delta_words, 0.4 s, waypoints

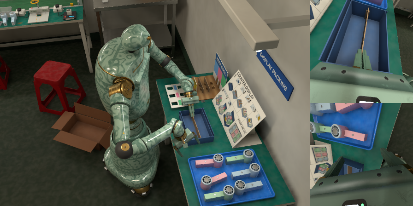R 165 1367 991, 42 91 -1, -80 37 -48, 110. L 215 1454 1324, 13 64 -75, -98 0 -17, 2. Base. Camera 1489, -2 71 70, 100 2 0

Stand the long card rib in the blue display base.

R right 0 L down 1 away 1 tipaway 0 open 12 B500500500
